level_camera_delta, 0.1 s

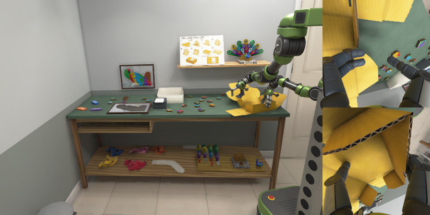R 850 662 1829, -35 90 -27, -3 -30 -95, 121, tips 0 -71 146, 12 65 148, -12 69 147. L 623 606 1922, -41 91 9, -87 -35 -36, 45, tips 0 32 130, 12 -30 131, -12 -30 131. Base. Camera 703, -1 33 94, 100 4 0

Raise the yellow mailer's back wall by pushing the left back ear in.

R502516493491500499498t500503501i500502500m500500499 L500501501500500500499t500501500i500500500m500500501 B500500500
